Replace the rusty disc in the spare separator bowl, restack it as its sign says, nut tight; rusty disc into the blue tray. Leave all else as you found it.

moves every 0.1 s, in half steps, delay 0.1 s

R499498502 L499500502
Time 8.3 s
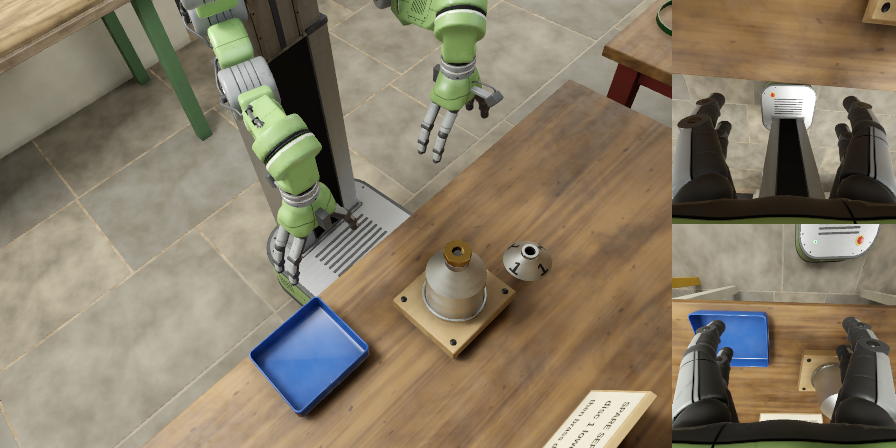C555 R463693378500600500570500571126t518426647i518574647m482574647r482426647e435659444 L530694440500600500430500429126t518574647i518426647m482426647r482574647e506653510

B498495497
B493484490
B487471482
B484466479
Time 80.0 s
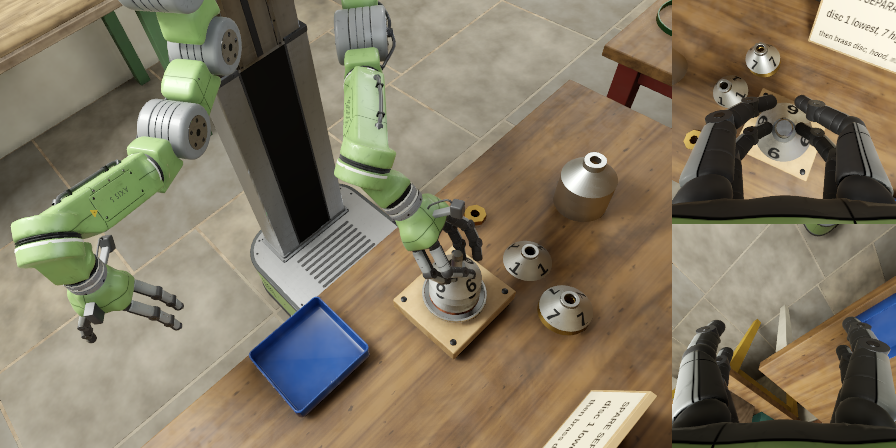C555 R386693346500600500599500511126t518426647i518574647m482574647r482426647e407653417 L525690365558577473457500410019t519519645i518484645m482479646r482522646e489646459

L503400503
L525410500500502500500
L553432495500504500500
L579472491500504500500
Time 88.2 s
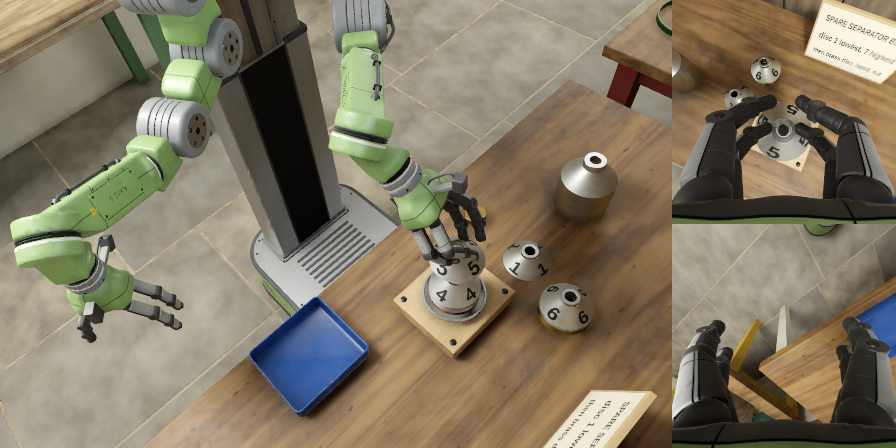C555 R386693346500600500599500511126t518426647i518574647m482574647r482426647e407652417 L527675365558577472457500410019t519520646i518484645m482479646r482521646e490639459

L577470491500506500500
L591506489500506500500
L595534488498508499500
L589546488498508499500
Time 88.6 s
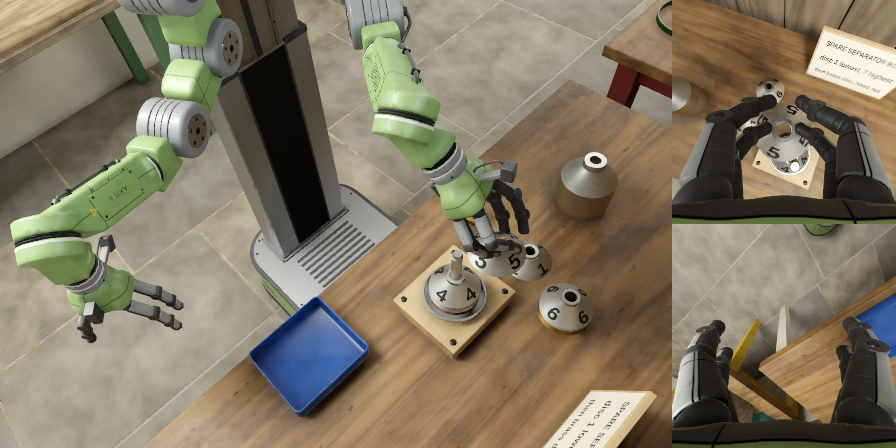C555 R386693346500600500599500511126t518426647i518574647m482574647r482426647e407652417 L545675362556577470453500412019t519520646i518484645m482479646r482521646e498637456

L584558491498508499500
L579562491498508499500
L577566493498508499500
L575568492498508499500
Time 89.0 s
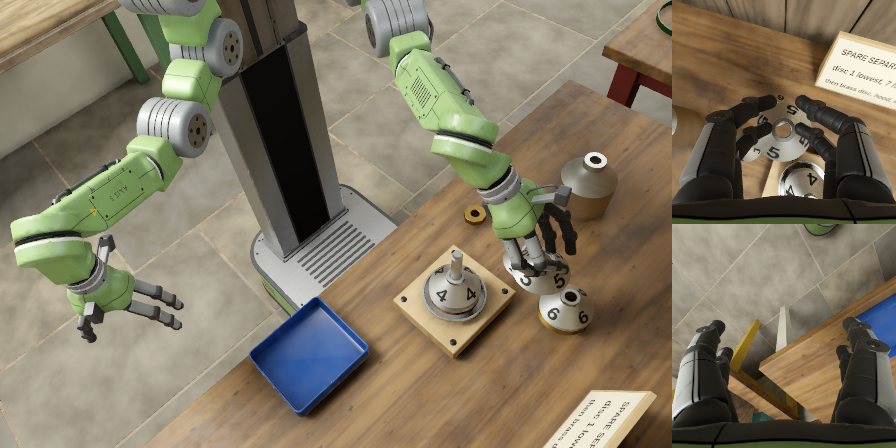C555 R386693346500600500599500511126t518426647i518574647m482574647r482426647e407652417 L563688359555577467448500414019t519520646i518484645m482479646r482521646e506641454

L566576493498508499500
L553582495498506499500
L530576500498504499500
L510564501
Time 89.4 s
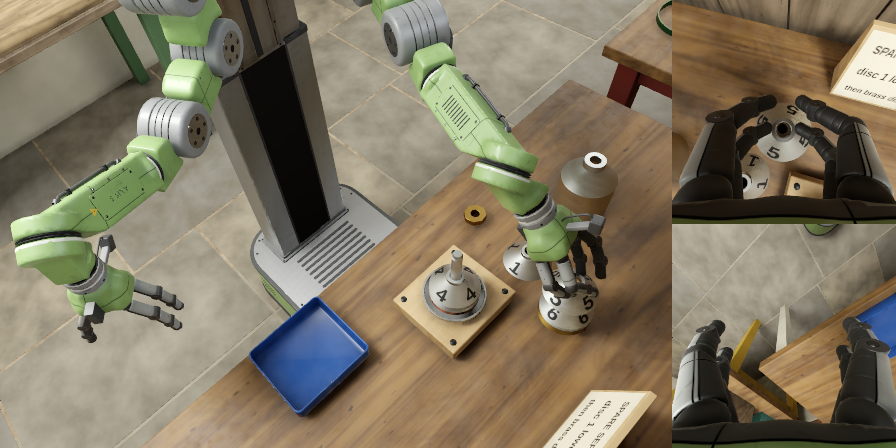C555 R386693346500600500599500511126t518426647i518574647m482574647r482426647e407652417 L574704357554577465445500417019t519520646i518484645m482479646r482521646e513643451

L499546502498502499500
L497530503
L498514506
L499504504
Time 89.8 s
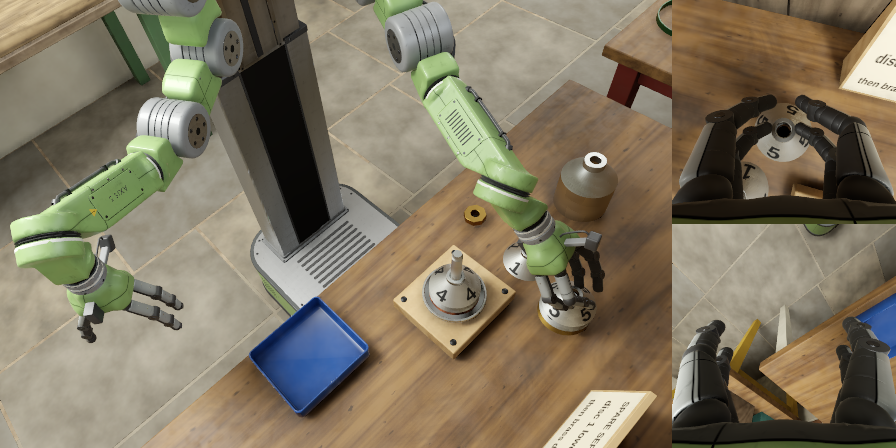C555 R386693346500600500599500511126t518426647i518574647m482574647r482426647e407652417 L574712357554576464444500417019t519520646i518484645m482479646r482521646e513644450

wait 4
L499500504
hold
hold
L501502504
hold
hold
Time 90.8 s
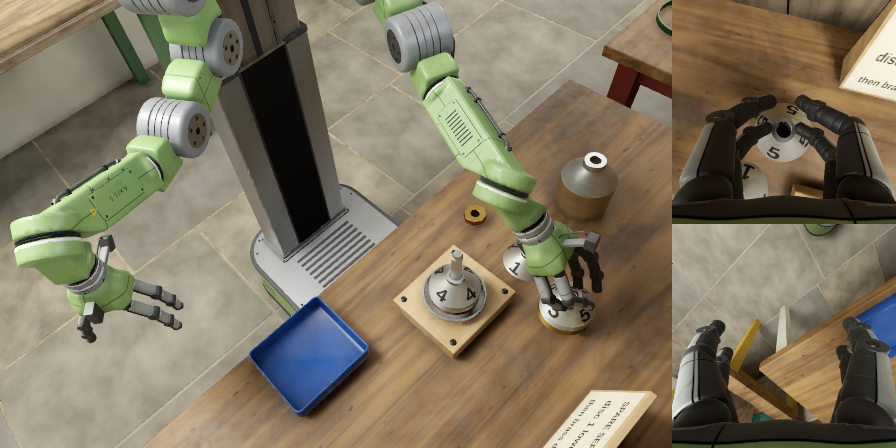C555 R386693346500600500599500511126t518426647i518574647m482574647r482426647e407652417 L574712357554576464444500417019t519520646i518484645m482479646r482521646e513644450

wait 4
L499500504
L499498504t500501500i500498500m500503499r500497499
Lt500504500i500493501m500499500r500501500
L501494504t500507501i500490502m500495501r500505501
L501476504i500491502m500495501r500506501
L497452503
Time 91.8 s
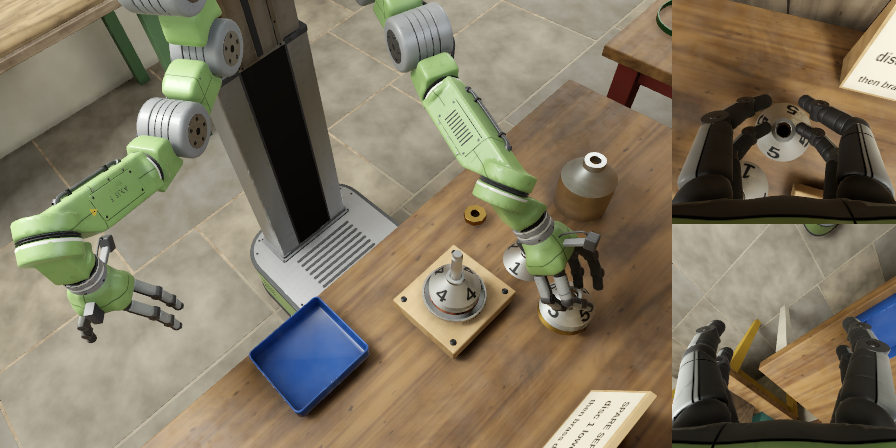C555 R386693346500600500599500511126t518426647i518574647m482574647r482426647e407652417 L574710357553576464444500417034t519525646i518476646m482475646r482525647e513644450

L477430505500496500500r500502500
Re501502498 L454418510500494500500i500499500e473482512
L436420514500492500500
L425424514500492500500
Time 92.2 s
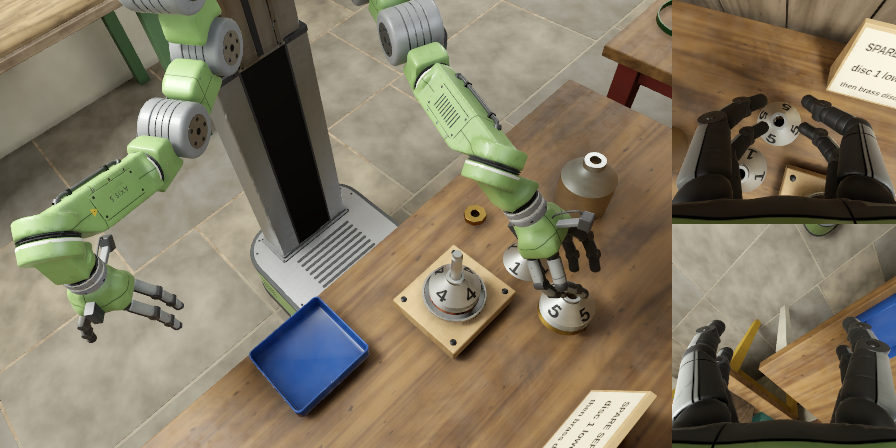C555 R386693346500600500599500511126t518426647i518574647m482574647r482426647e407652417 L566694358555576465447500415037t519527647i518473647m482474647r482527647e508642454

L420432517502492501500
L419430514502492501500
L416436516500492500500
L412444516500492500500
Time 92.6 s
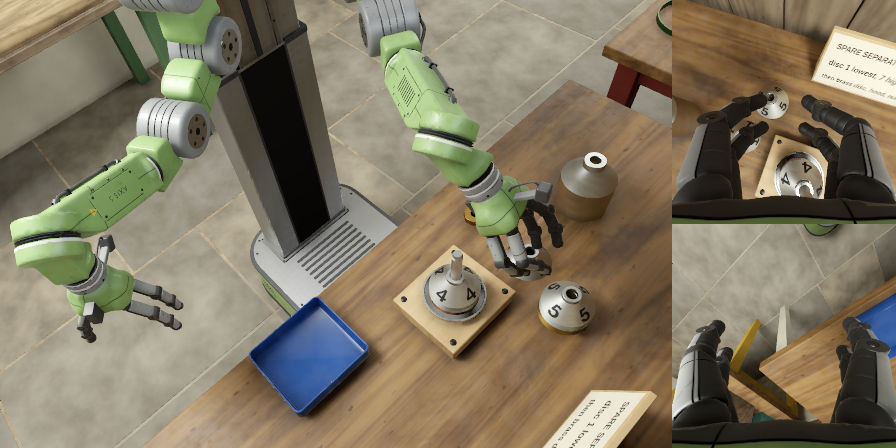C555 R386693346500600500599500511126t518426647i518574647m482574647r482426647e407653417 L548680361557576468451500413037t519527647i518473647m482473647r482527647e499640457

L405462518502492501500
L403484517502492501500
L419516514500492500500
L441542511500494500500
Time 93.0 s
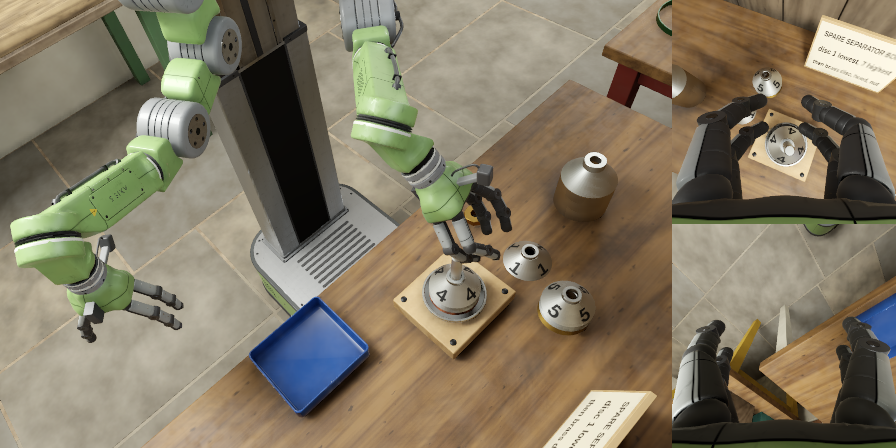C555 R386693346500600500599500511126t518426647i518574647m482574647r482426647e407653417 L529677364558576471456500410037t519527647i518473647m482473647r482527647e491640459

L468560508
L488570504
L499582504
L501586504
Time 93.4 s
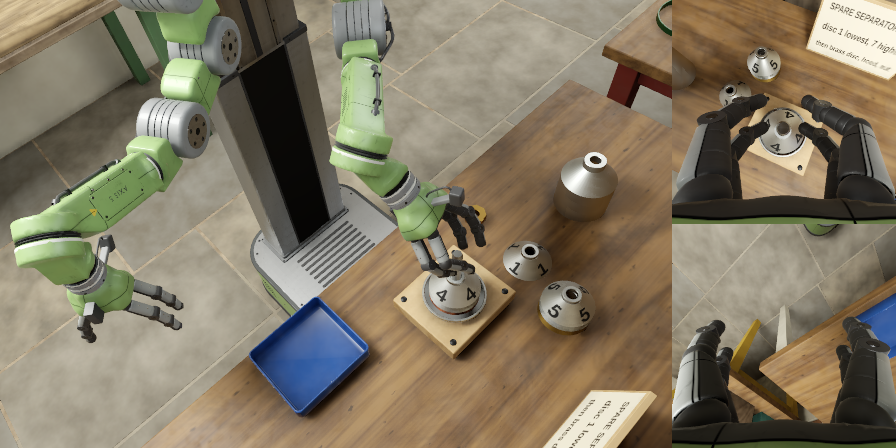C555 R386693346500600500599500511126t518426647i518574647m482574647r482426647e407653417 L525692365559576473458500409037t519527647i518473647m482473647r482527647e489646459

L499572504
L499548504
L499522502
hold
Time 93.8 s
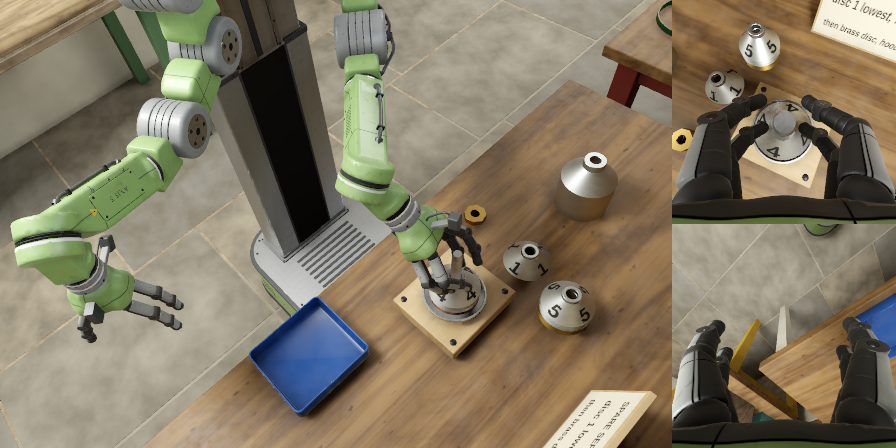C555 R386693346500600500599500511126t518426647i518574647m482574647r482426647e407653417 L525703365559576473458500409037t519527647i518473647m482473647r482527647e489650459

hold
L501498504
Lt500497500i500503500m500503500r500497500
L501498503t500492500i500509500m500509500r500492500
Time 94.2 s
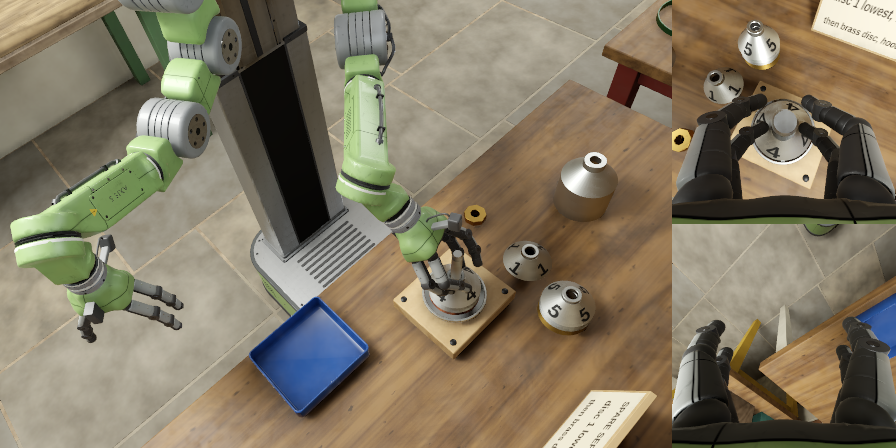C555 R386693346500600500599500511126t518426647i518574647m482574647r482426647e407653417 L525703365558576472457500410036t519526647i518474647m482474647r482526647e489650460

Lt500493500i500506500m500506500r500494500
L501500503t500498499i500505498m500506498r500495498
Lt500500498i500504497m500507497r500494497
Lt500500499i500503498
hold
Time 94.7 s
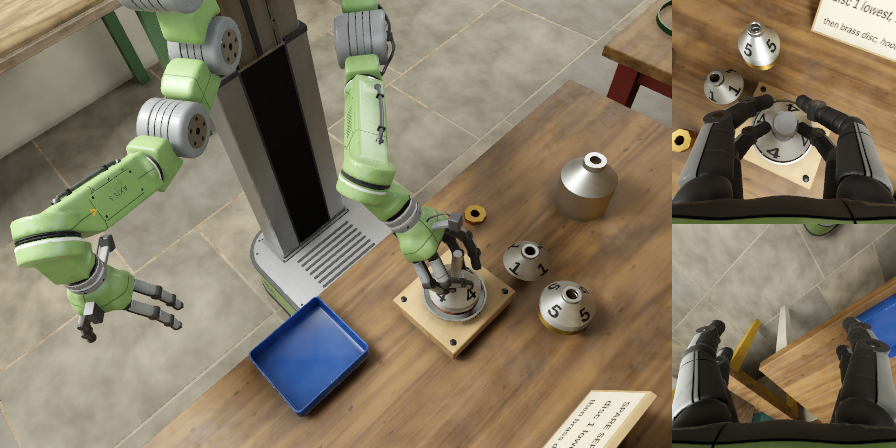C555 R386693346500600500599500511126t518426647i518574647m482574647r482426647e407653417 L525703365558576472457500410021t519520645i518483645m482477646r482523646e489650459

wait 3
L501500504r500495499
L501496504
L501488503
L501470503
L499448502
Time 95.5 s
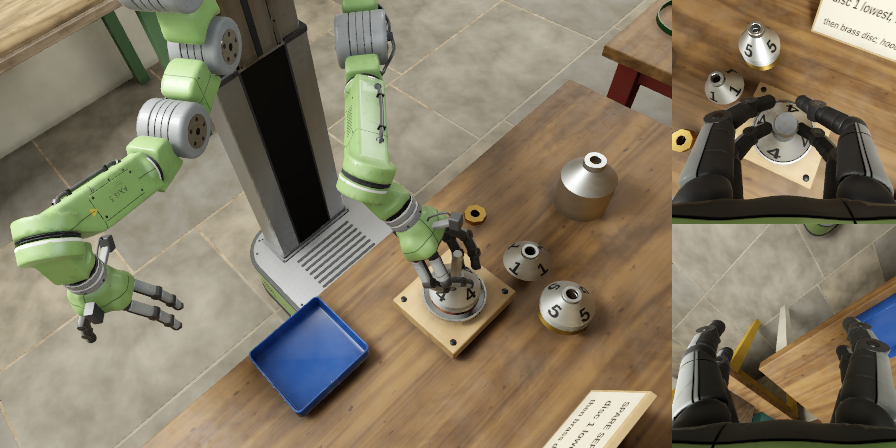C555 R386693346500600500599500511126t518426647i518574647m482574647r482426647e407653417 L525702365558576473457500410021t519520645i518483645m482479646r482522646e489649460

L499428504
L499416504
L501410503
L504412501
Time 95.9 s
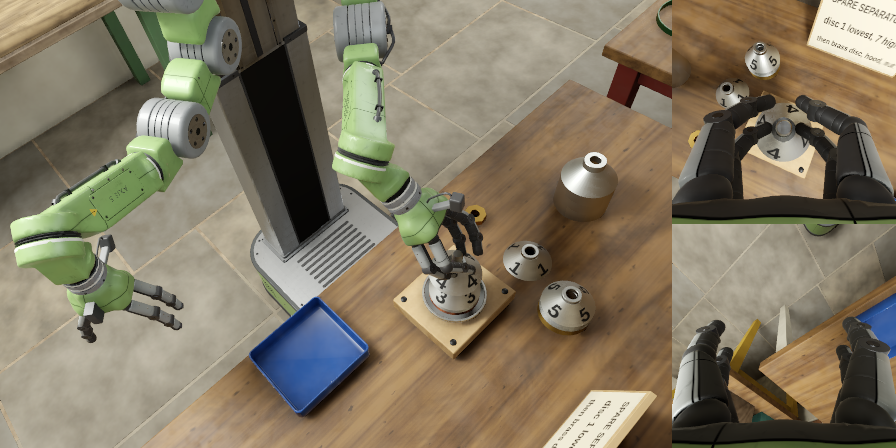C555 R386693346500600500599500511126t518426647i518574647m482574647r482426647e407653417 L525686365558576472457500410021t519520645i518483645m482479646r482522646e489643460

L523422500502502501500
L550438496502504501500
L575470492500504500500
L592504490500506500500
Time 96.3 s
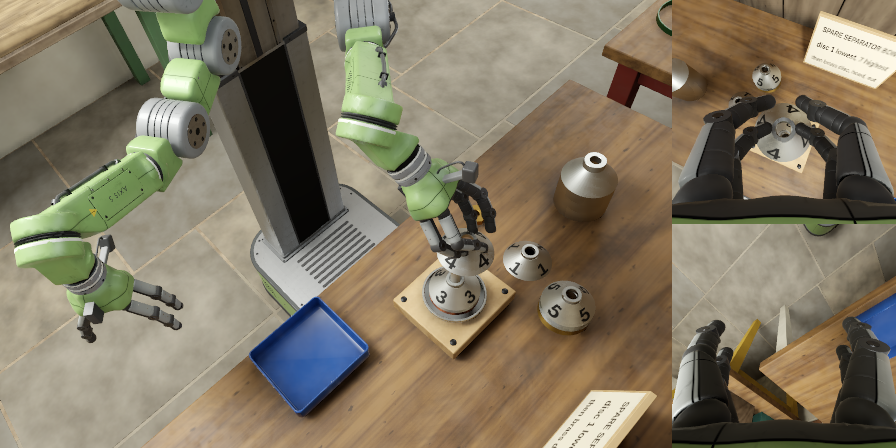C555 R386693346500600500599500511126t518426647i518574647m482574647r482426647e407653417 L532671364558577471455500410021t519520645i518483645m482479646r482522646e493638457

Re499502497 L595530488500508500500e543498492
L589542488498508499500
L582552490498508499500
L579558491498508499500
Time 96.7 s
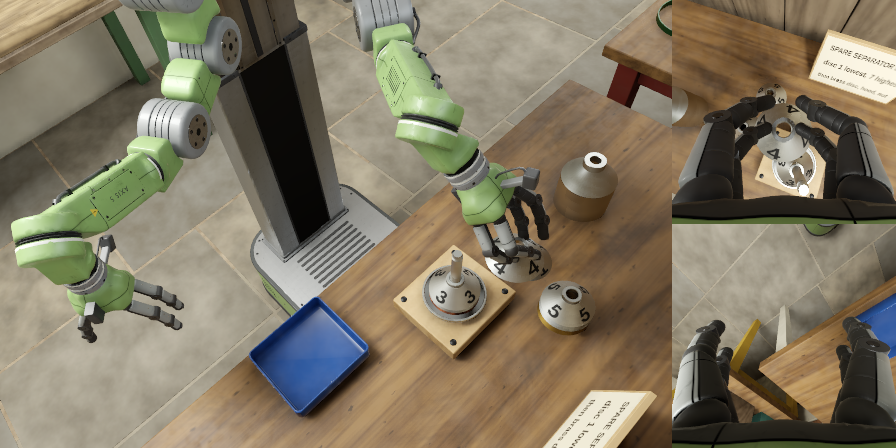C555 R386693346500600500599500511126t518426647i518574647m482574647r482426647e407653417 L552679360556577469451500413021t519520645i518483645m482479646r482522646e502638455

L579562491498508499500
L577564493498508499500
L568572494498508499500
L553578495498506499500
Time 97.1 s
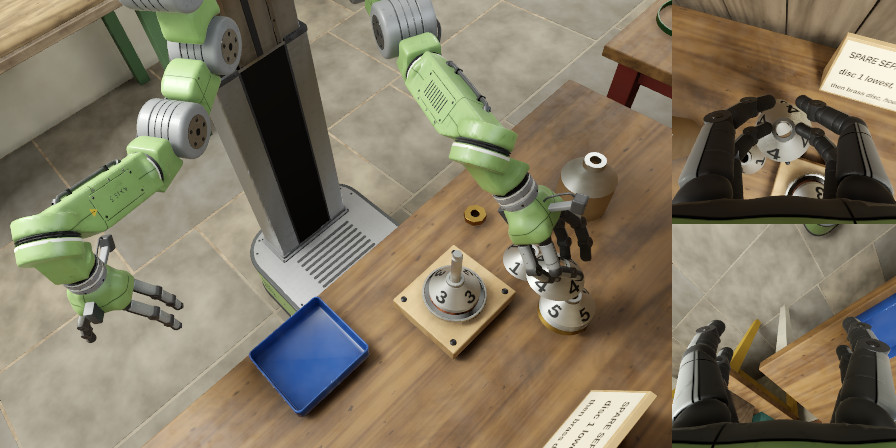C555 R386693346500600500599500511126t518426647i518574647m482574647r482426647e407653417 L569692358554577466446501416021t519520645i518483645m482479646r482522646e510640452

L530574500497504501500
L510560501
L499544504498502499500
L497528503
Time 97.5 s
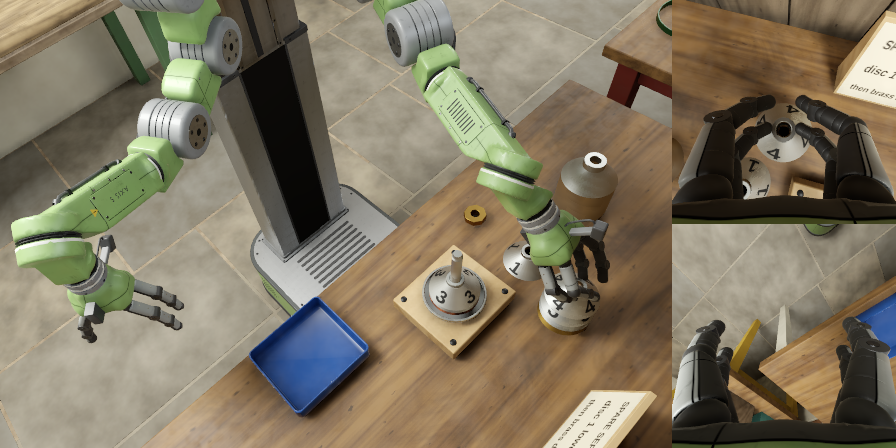C555 R386693346500600500599500511126t518426647i518574647m482574647r482426647e407653417 L574707357553577464445500417021t519520645i518483645m482479646r482522646e513643450

L499512504
hold
L499500504
hold
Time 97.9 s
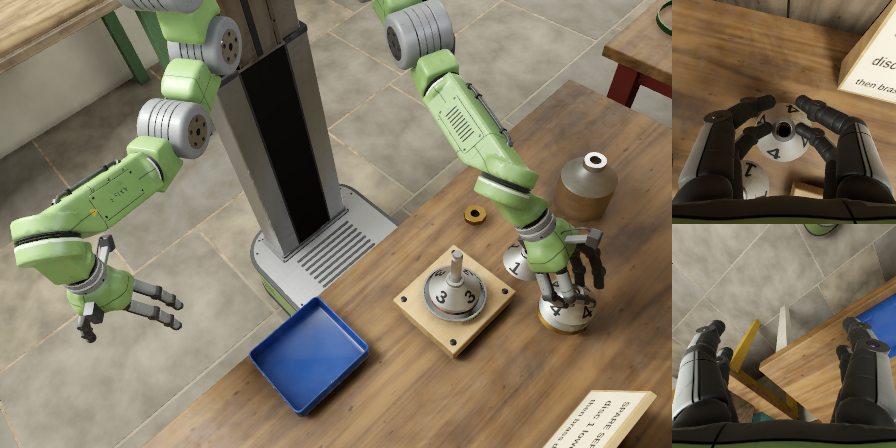C555 R386693346500600500599500511126t518426647i518574647m482574647r482426647e407653417 L574709357553577464444500417021t519520645i518483645m482479646r482522646e513643450

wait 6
L501498504t500501500i500499500m500503499r500497499
L501496503t500503501i500496501m500499500r500500501
Lt500506501i500492502m500496501r500504501
L501492503t500506501i500491502m500495501r500505501
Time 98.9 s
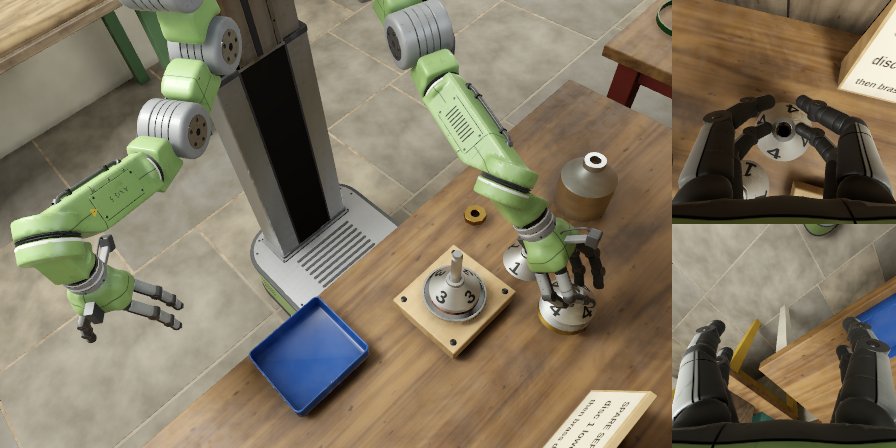C555 R386693346500600500599500511126t518426647i518574647m482574647r482426647e407653417 L574709357553577464444500417025t519522646i518481645m482478646r482522646e513643450

L499476504
L494454506m500497500
L475430506500496500500
L454420512500494500500
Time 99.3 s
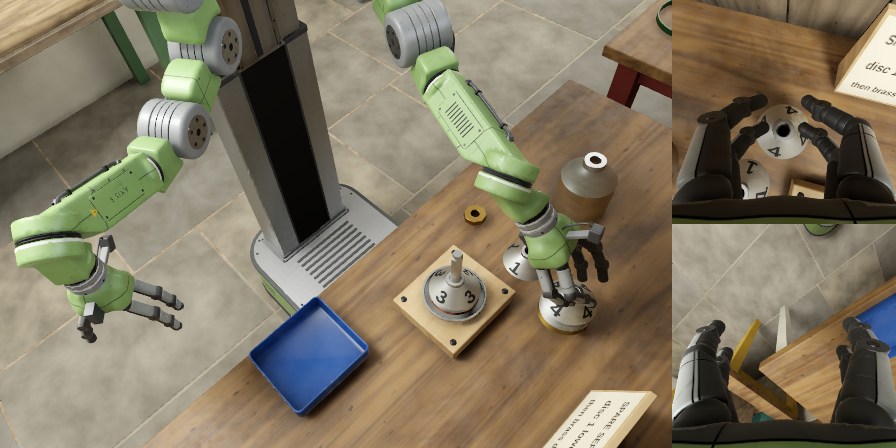C555 R386693346500600500599500511126t518426647i518574647m482574647r482426647e407653417 L573703357553577464444500417037t519526646i518474647m482474647r482526647e512642452

L432420513500492500500
L421430515502492501500
L416432516502492501500
L416434516500492500500
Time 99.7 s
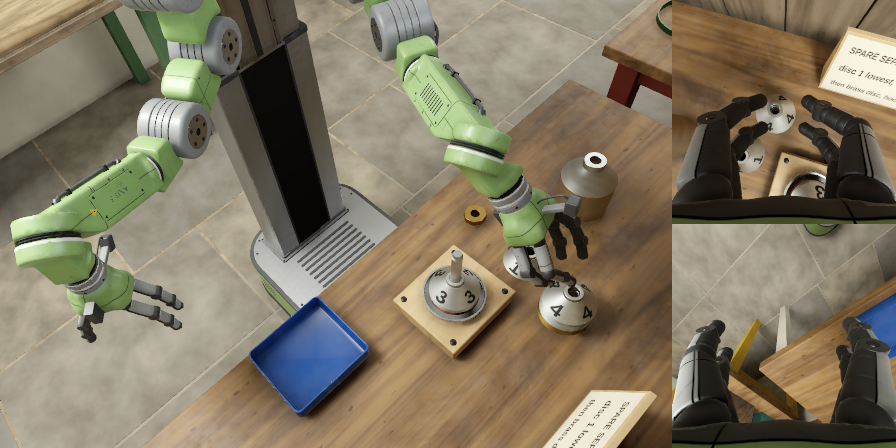C555 R386693346500600500599500511126t518426647i518574647m482574647r482426647e407653417 L559687360555577467449500414037t519527646i518473647m482473646r482527647e503641456

L412440516500492500500
L407450517500492500500
L401472519502490501500
L403496517502490501500
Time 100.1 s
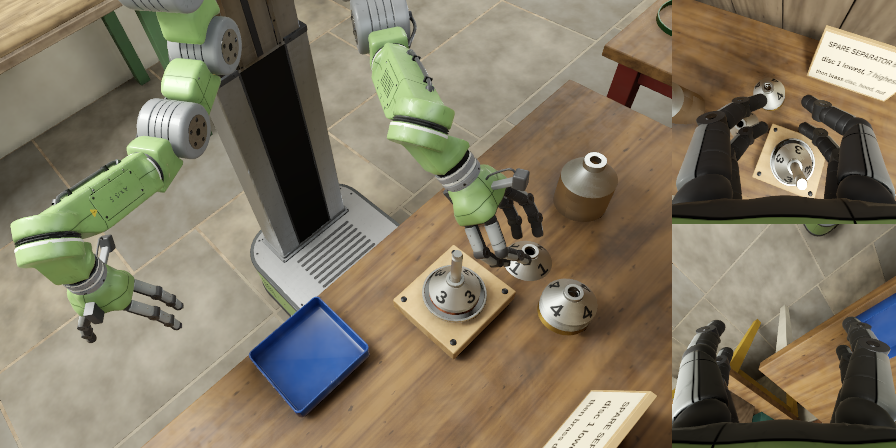C555 R386693346500600500599500511126t518426647i518574647m482574647r482426647e407653417 L540676363557576469453499412037t519527646i518473647m482473646r482527647e494640458

L423526514
L452550511500496500500
L477566507
L492576504
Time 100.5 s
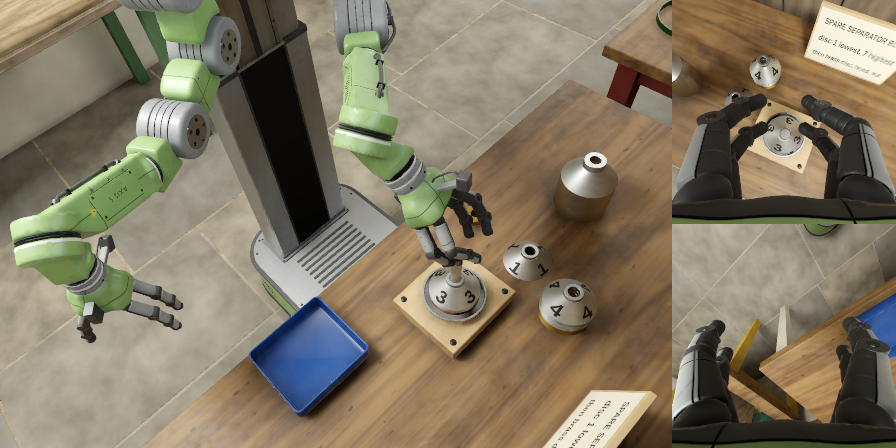C555 R386693346500600500599500511126t518426647i518574647m482574647r482426647e407653417 L525682365558576472457500410037t519527646i518473647m482473646r482527647e489643460

L499588504
L499590504
L499572504500500500500
L499548502
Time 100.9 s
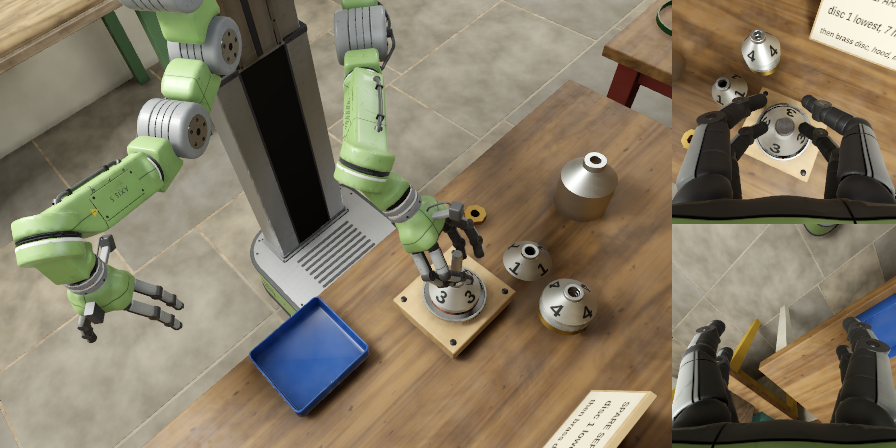C555 R386693346500600500599500511126t518426647i518574647m482574647r482426647e407653417 L525701365558577473458500409037t519527646i518473647m482473646r482527647e489650459

L501522503
hold
hold
hold
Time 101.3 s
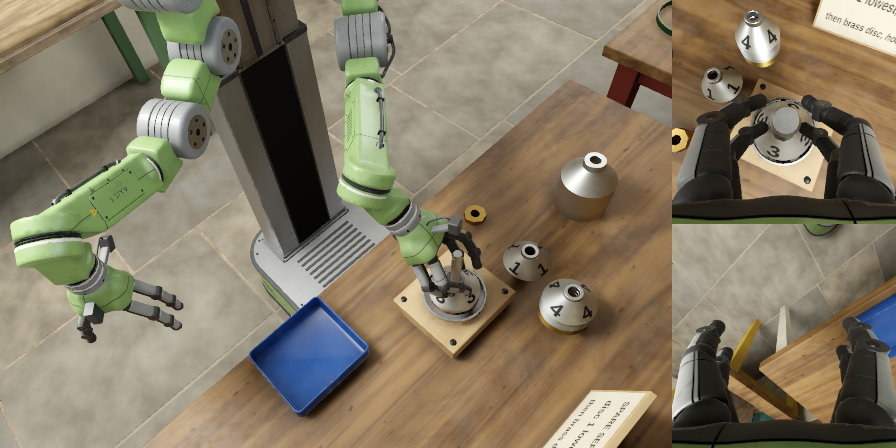C555 R386693346500600500599500511126t518426647i518574647m482574647r482426647e407653417 L525706365558577473457500410037t519527646i518473647m482473646r482527647e489651459

hold
L499498502
Lt500495500i500506500m500505500r500494500
L499500502t500489500i500511500m500511500r500489500
L501500503t500489500i500512500m500512500r500489500
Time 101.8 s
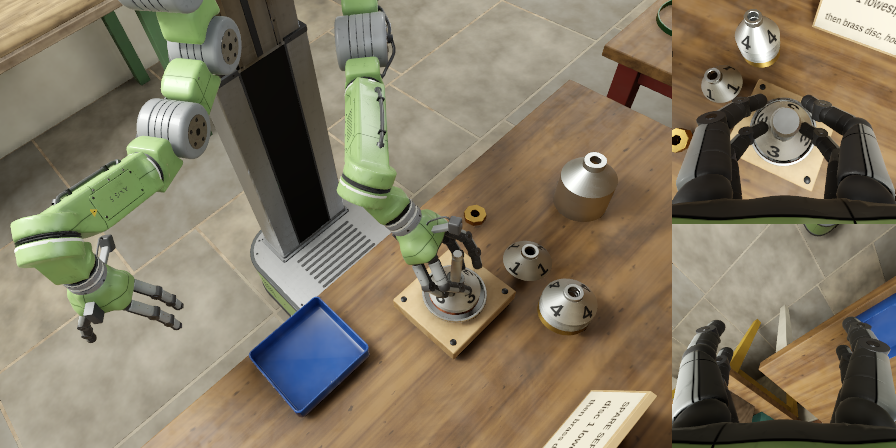C555 R386693346500600500599500511126t518426647i518574647m482574647r482426647e407653417 L525706365558577473457500410032t519524646i518476647m482475646r482524647e489651459

L501500503t500500499i500502499m500503499r500497499
Lt500502499i500502498m500506497r500494497
Lm500506497
hold
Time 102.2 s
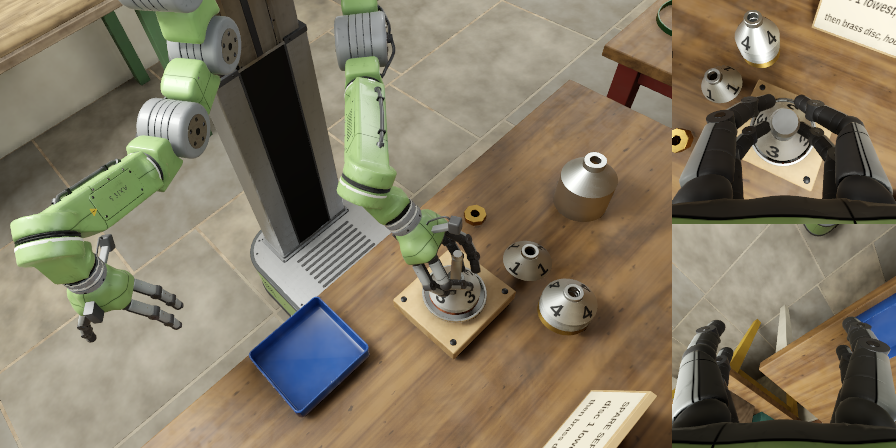C555 R386693346500600500599500511126t518426647i518574647m482574647r482426647e407653417 L525705365558577473457500410021t519520646i518483645m482476647r482522647e489650459

Lr500494498
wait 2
L501498504
L501492504
L501476503
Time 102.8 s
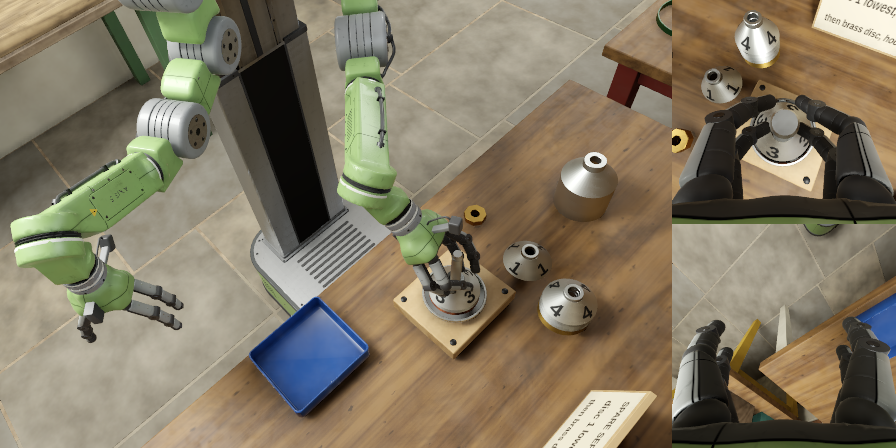C555 R386693346500600500599500511126t518426647i518574647m482574647r482426647e407653417 L525705365558577473457500410020t519520646i518483645m482478646r482521646e489650459

L499454502
L499432504
L499416504
L501406503
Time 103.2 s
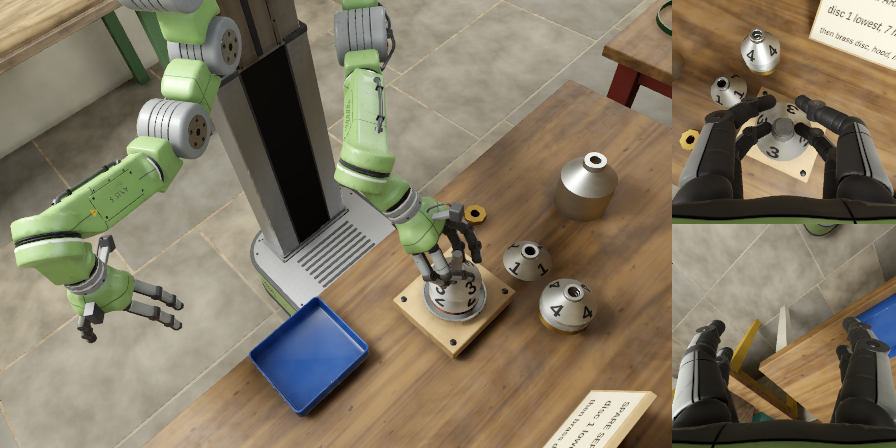C555 R386693346500600500599500511126t518426647i518574647m482574647r482426647e407653417 L525692365558577472457500410020t519520646i518483645m482478646r482521646e489647460

L501404503
L515412499500500500500
L544424496500504500500
L575454492500506500500
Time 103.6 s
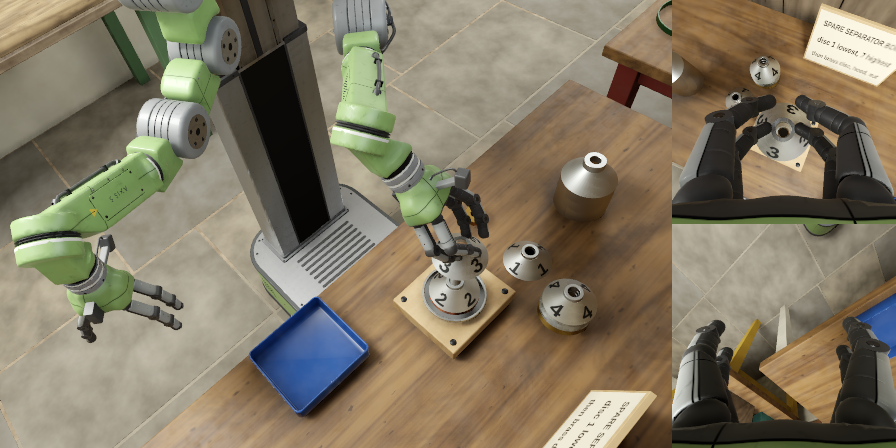C555 R386693346500600500599500511126t518426647i518574647m482574647r482426647e407653417 L529674364558577472456500410020t519520646i518483645m482478646r482521646e491639458

L597492489500506500500
L606528488500508500500
L602546486500508500500
L595556488498508499500
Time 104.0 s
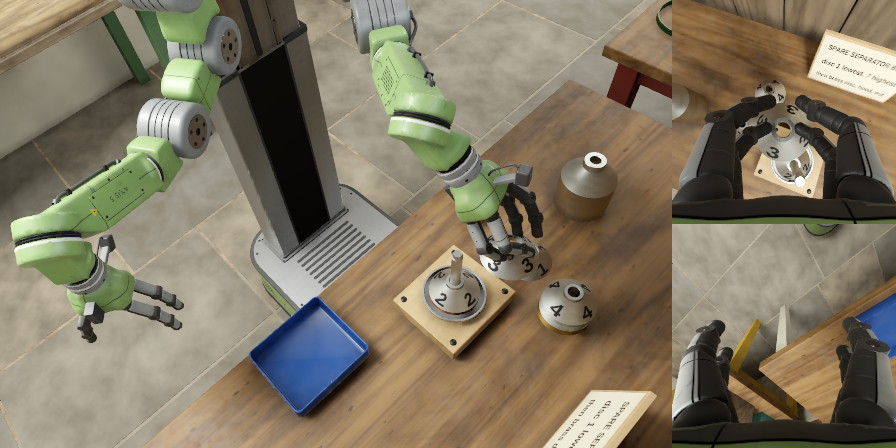C555 R386693346500600500599500511126t518426647i518574647m482574647r482426647e407653417 L550677361556577470452500412020t519520646i518483645m482478646r482521646e500639455

L592560490498510499500
L588568490498510499500
L582574490498508499500e544498483
L561580494498508499500
